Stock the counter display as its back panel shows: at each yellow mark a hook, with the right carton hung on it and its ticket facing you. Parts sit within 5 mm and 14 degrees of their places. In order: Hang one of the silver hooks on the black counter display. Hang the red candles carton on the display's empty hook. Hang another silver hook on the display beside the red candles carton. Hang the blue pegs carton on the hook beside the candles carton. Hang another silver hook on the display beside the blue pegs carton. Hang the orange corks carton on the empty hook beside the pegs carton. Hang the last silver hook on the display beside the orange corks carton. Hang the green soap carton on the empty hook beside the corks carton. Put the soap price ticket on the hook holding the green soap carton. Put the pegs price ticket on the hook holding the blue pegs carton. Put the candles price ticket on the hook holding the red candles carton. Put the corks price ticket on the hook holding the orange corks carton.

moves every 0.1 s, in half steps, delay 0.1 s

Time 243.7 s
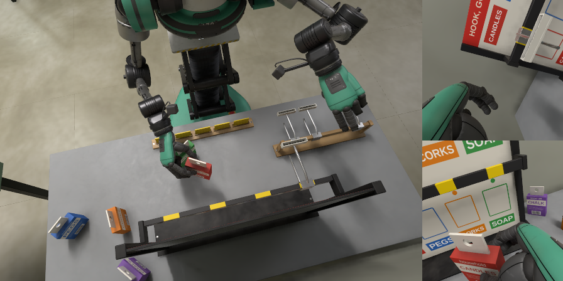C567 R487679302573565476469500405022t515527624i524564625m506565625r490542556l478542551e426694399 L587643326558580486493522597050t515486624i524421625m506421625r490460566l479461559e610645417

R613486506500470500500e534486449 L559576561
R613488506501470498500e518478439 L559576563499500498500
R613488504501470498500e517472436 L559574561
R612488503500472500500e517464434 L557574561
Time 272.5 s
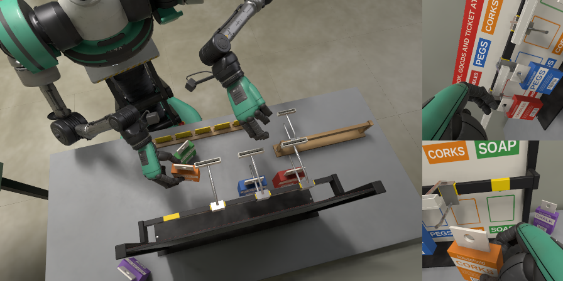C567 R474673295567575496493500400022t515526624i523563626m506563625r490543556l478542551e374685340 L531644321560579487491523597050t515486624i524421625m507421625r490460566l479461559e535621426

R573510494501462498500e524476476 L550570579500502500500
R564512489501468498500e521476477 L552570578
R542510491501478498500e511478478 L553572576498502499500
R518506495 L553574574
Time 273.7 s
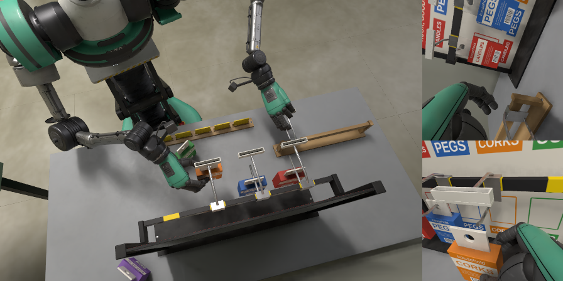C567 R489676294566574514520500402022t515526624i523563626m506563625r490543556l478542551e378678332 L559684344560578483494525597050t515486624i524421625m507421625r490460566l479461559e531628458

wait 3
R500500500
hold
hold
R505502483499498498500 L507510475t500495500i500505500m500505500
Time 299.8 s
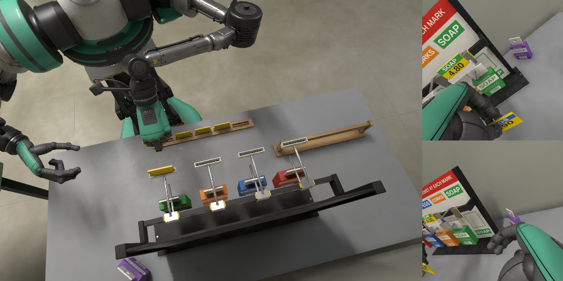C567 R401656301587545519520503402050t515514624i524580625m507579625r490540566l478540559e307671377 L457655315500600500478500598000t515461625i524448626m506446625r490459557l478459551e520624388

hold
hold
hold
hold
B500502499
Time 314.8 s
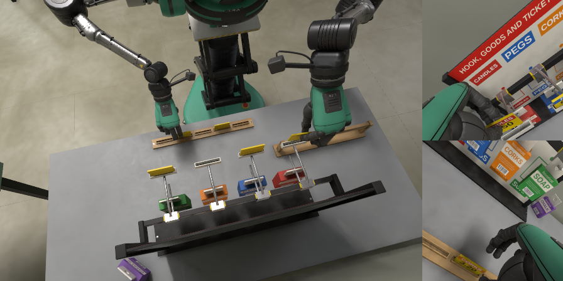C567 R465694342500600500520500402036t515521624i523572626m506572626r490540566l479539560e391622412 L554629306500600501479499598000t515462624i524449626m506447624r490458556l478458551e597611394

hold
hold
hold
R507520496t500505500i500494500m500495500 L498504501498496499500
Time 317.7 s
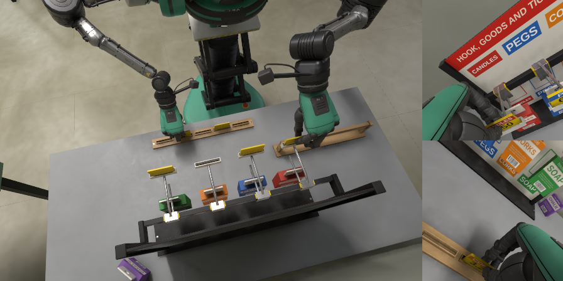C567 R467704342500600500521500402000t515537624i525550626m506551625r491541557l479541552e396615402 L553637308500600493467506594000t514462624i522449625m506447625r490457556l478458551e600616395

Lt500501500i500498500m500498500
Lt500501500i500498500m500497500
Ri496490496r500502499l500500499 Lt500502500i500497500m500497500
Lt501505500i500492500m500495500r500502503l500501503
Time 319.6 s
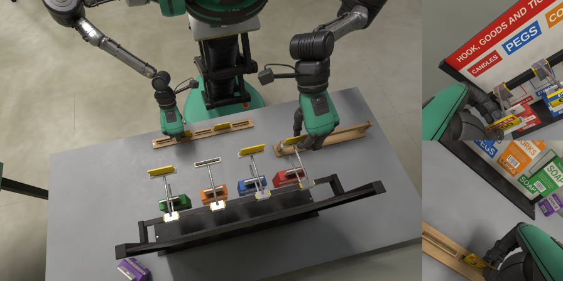C567 R467704342500600500522500402000t515537624i523550626m506551625r490543556l478542551e396615402 L553637307500600493467506594013t515467624i523440626m506440625r490460566l479461560e600616395

R499496502 Lt500502500i500497500m500497500
R500474500 Lt500508500i500491500m500491500
R503448497 L499492502t500513500i500486500m500486500
R509420482 L499466502t500513500i500487500m500487500
R518406468 L500442508
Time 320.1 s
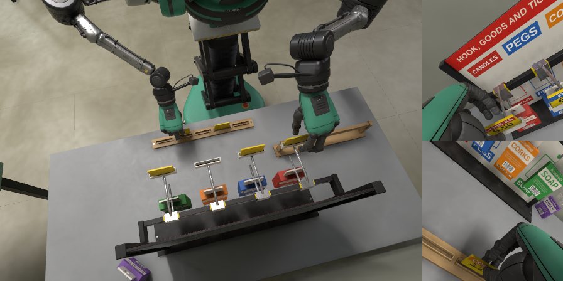C567 R468698341500600500521500402000t514537624i524550626m506551625r490543556l478542551e395614405 L553636308500600494467506594033t515476624i523429626m506429625r490460566l479461560e600616395

R521396456 L494436536
R525394451 L487446567e519474514
R525392449500502500500 L481460592e530480519
R525392449 L478476604e535486523
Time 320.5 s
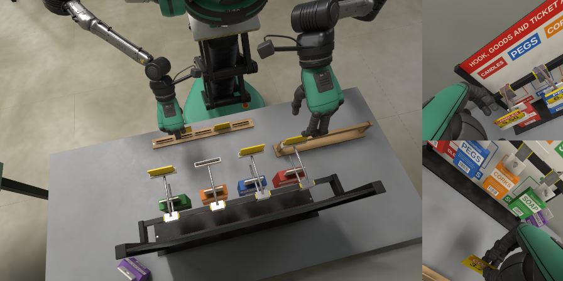C567 R473674331500600500521500402000t514537624i524550626m506551625r490543556l478542551e400601402 L550624319500600493467507594044t515482624i523424626m506423625r490460566l479461560e603610397

R525392449 L478490596
R526394447 L482496576
R528398439 L490500543
R530406434 L497502516
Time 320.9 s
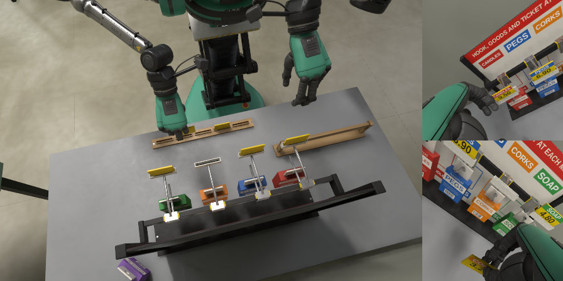C567 R477655322500600500521500402000t514537624i524550626m506551625r490543556l478542551e406592400 L547623334500600492467507594044t515482624i523424626m506423625r490460566l479461560e607610400

R536414425
R538420419
R542428412
R545438411e572504440
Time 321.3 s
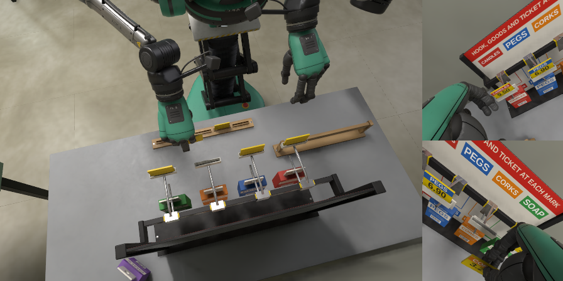C567 R485638307500600501521501402000t514537624i524550626m506551625r490543556l478542551e418584393 L547623334500600493467507594044t515482624i523424626m506423625r490460566l479461560e608610400

R543450419e561524441
R532464434e549534448
R518480461 L499500502
hold
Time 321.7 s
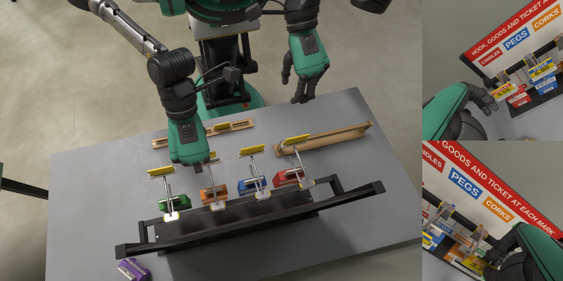C567 R493629292500600501521501402000t514537624i524550626m506551625r490543556l478542551e432587381 L547623334500600493467506594044t515482624i523424626m506423625r490460566l479461560e608610400

R498496499
hold
R498498499498500499500
R500500500
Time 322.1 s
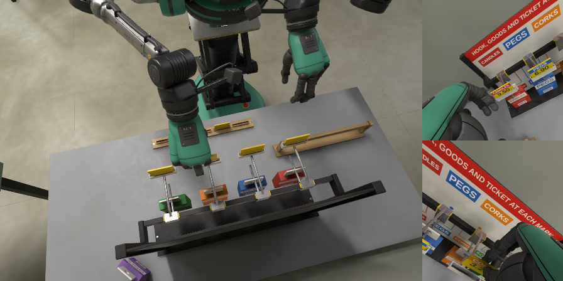C567 R493628291500600501521501402000t514537624i524550626m506551625r490543556l478542551e433588380 L547623335500600493467507594044t515482624i523424626m506423625r490460566l479461560e608610400

R500500500
R501504502498502499500
R502510507496506501500e491504502
R505518510494508500500e487508500
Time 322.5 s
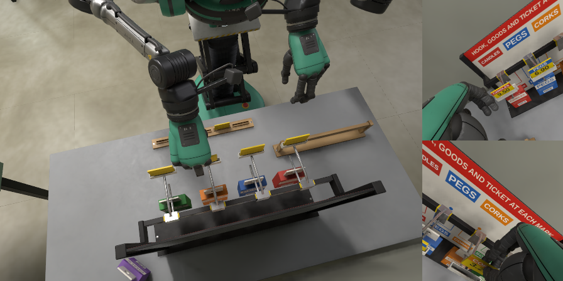C567 R493629291500600499520499402000t514537624i524550626m506551625r490543556l478542551e433588380 L547623335500600493467506594044t515482624i523424626m506423625r490460566l479461560e608610400

R505522510496508499500e487510500
R504522507498504499500t503518494m500492496e490510499
R501520502
R500518500
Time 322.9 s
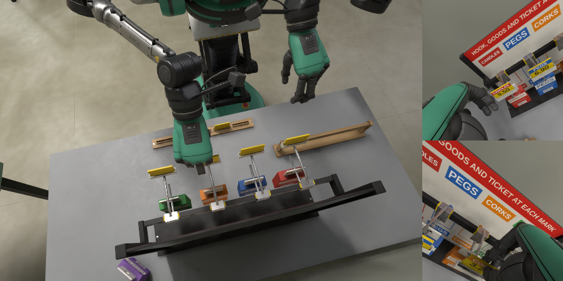C567 R494633292500600496516496401000t514537624i524550626m506551625r490543556l478542551e430590380 L547623335500600493467506594044t515482624i523424626m506423625r490460566l479461560e608610400

R499522502
R499524502
hold
hold
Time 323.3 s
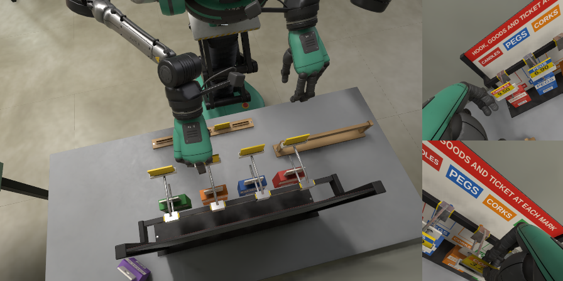C567 R494634293501600495516495401000t514537624i524550626m507551625r490543556l478542551e430590380 L547623335500600493467507594044t515482624i523424626m506423625r490460566l479461560e608610400

R500514500500500500500
R501506502
R501500502
R502494501
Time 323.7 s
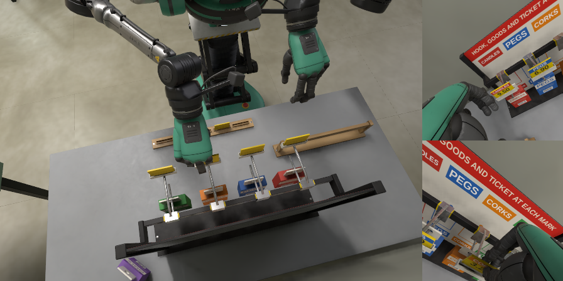C567 R494634293501600495516495401000t514537624i524550626m507551625r490543556l478542551e429590381 L547623335500600493467506594044t515482624i523424626m506423625r490460566l479461560e608610400

R502492501508500502500
R502492501512500501500
R502494501510500501500
hold
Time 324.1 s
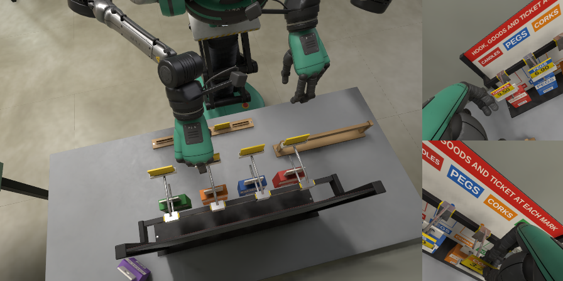C567 R495633293500600501516501401000t514537624i524550626m507551625r490543556l478542551e432590379 L547623335500600493467506594044t515482624i523424626m506423625r490460566l479461560e608610400

hold
hold
R500500500496500499500
R498502499
R498508501496500499500
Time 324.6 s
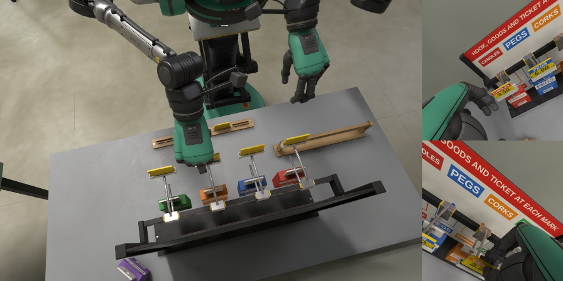C567 R495633293500600500516500401000t514537624i524550626m507551625r490543556l478542551e431590380 L547623335500600493467506594044t515482624i523424626m506423625r490460566l479461560e608610400

R498514501
R498516499
R498514499
R500510500
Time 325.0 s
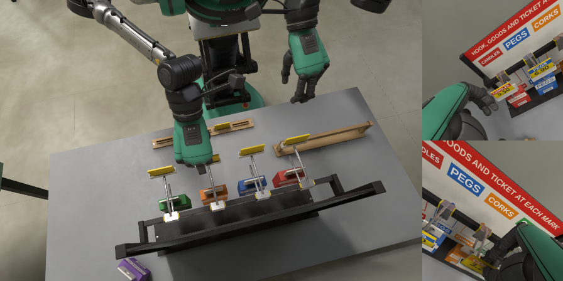C567 R494635293501600499516499401000t514537624i524550626m507551625r490543556l478542551e430590380 L547623335500600493467506594044t515482624i523424626m506423625r490460566l479461560e608610400

hold
hold
hold
R499500502t502509497i499496498m499496498
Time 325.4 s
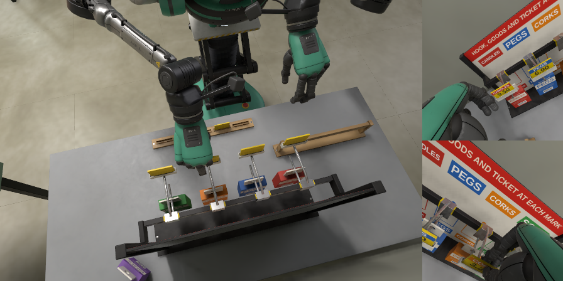C567 R494636293501600499516499401000t514537624i524550626m507551625r490543556l478542551e430591380 L547623335500600493467506594044t515482624i523424626m506423625r490460566l479461560e608610400

Rt501500500i500499500m500499500
R499502502t500499500i500501500m500501500
Rt500499500i500501500m500502500
Rt500499500i500502500m500503500
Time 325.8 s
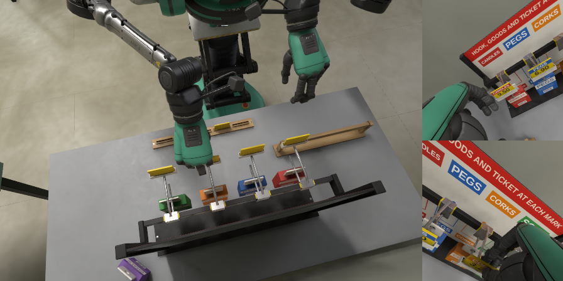C567 R494636293501600499516499401002t515534625i524551626m507552626r490543556l478542551e430591380 L547623335500600493467506594044t515482624i523424626m506423625r490460566l479461560e608610400

Rt500498500i500503500m500503500
Rt500494500i500512501m500508500r500499504l500499503
R500498500t500496500i499509500
Rt500499500r500498507l501498506
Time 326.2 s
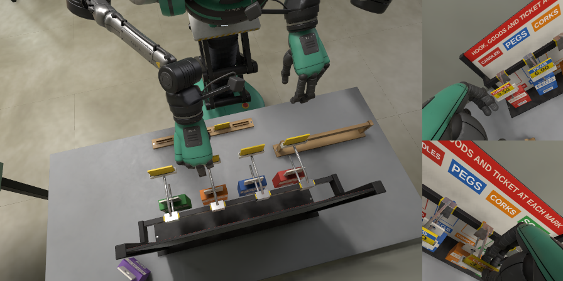C567 R494637293501600499516499401008t515532625i524555626m507556626r490543556l478541551e430591380 L547623335500600493467506594044t515482624i523424626m506423625r490460566l479461560e608610400

Rt500503500i500501499l501499503
Rr500500503
Rr500500502l500500502
Rr500500502
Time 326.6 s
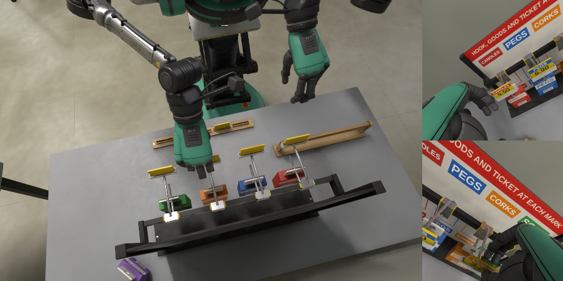C567 R494636293501600499516499401013t515532625i524561625m507561626r490541563l479540556e430591380 L547623335500600493467506594044t515482624i523424626m506423625r490460566l479461560e608610400

hold
Rr500500502l500500502
Rt500495500i500505500m500505500r500499501
R500496500t500489500i500511500m500511500
R499480502t500485500i500514500m500514500
R501454502l501500500
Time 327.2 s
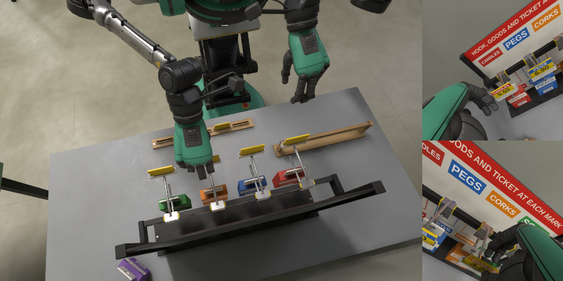C567 R494636293501600499516499401027t515526625i524568625m507568626r490540566l478539559e430590380 L547623335500600493467506594044t515482624i523424626m506423625r490460566l479461560e608610400

R496438520
R488440549
R465454569501500498500
R437472571502498492500
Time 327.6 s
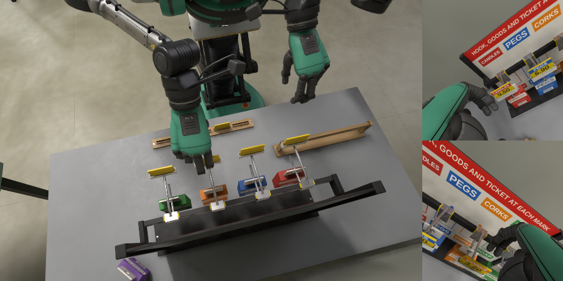C567 R493626297501600499516499401043t514517625i524576625m507576626r490540566l479539559e429587383 L547623334500600493467506594044t515482624i523424626m506423625r490460566l479461560e608610400

R414490560504496487500
R399502546504494485500e403556555
R392508535507494483500e414564552
R390510533507494483500e424568553
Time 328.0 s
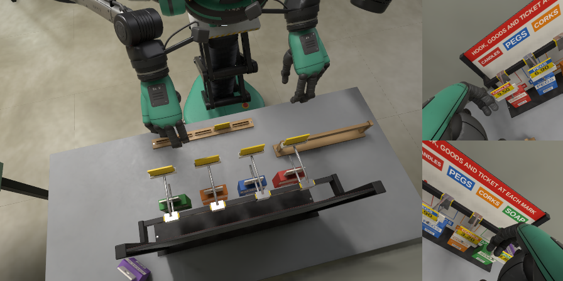C567 R478623310508600500518498402043t514517625i524576625m507576626r490540566l479539559e411592394 L547623335500600493467506594044t515482624i523424626m506423625r490460566l479461560e608610400

R402506530504494485500e440560549
R417506526504494487500e455554541
R444504519
R472502509503498497500
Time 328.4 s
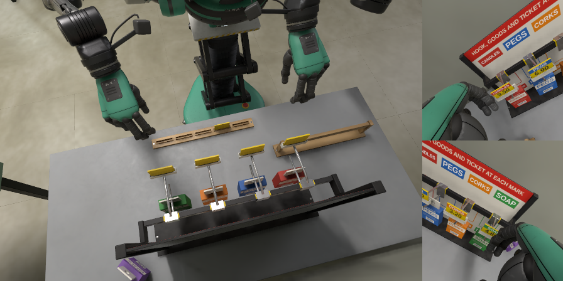C567 R458624315519598503522499402043t514517625i524576625m507576626r490540566l479539559e398605404 L547623335500600493467506594044t515482624i523424626m506423625r490460566l479461560e608610400

hold
hold
hold
hold
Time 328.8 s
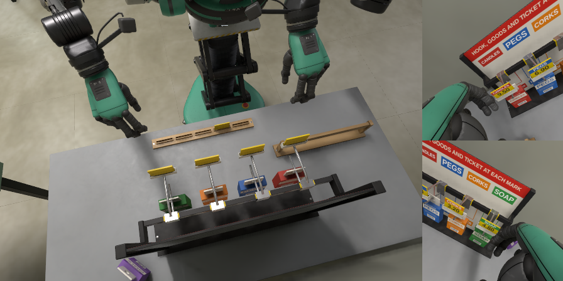C567 R455624317520598505522500403043t514517625i524576625m507576626r490540566l479539559e396607405 L547623335500600493467506594044t515482624i523424626m506423625r490460566l479461560e608610400

hold
hold
hold
hold
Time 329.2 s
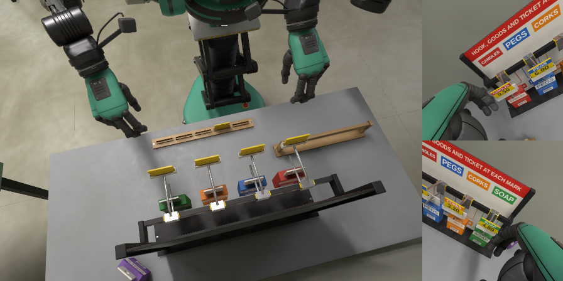C567 R455624317520598505522500403043t514517625i524576625m507576626r490540566l479539559e396607405 L547623335500600493467506594044t515482624i523424626m506423625r490460566l479461560e608610400

hold
hold
hold
hold
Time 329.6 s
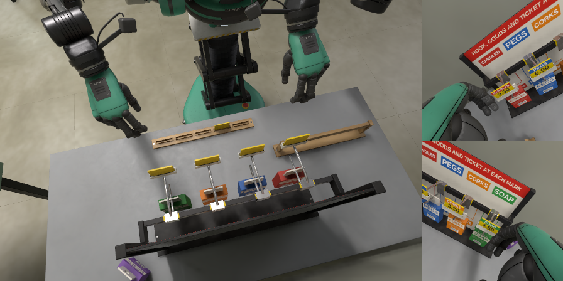C567 R455624317520598505522500403043t514517625i524576625m507576626r490540566l479539559e396607405 L547623335500600493467506594044t515482624i523424626m506423625r490460566l479461560e608610400

done
